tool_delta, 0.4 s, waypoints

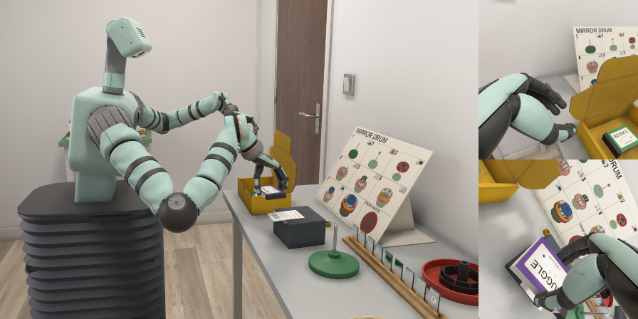R 86 371 1127, 5 99 -14, 92 1 38, 52, tips 13 8 105, 17 72 105, 3 72 105. L 36 299 1621, 12 67 -73, -99 -1 -17, 24, tips 13 -21 104, 18 -58 105, 3 -58 105. Base. Camera 515, 0 24 97, 100 0 0

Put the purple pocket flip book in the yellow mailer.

R593540493500501508486t501515498i500491499m501494499 L500500500500500500500t500500500i500500500
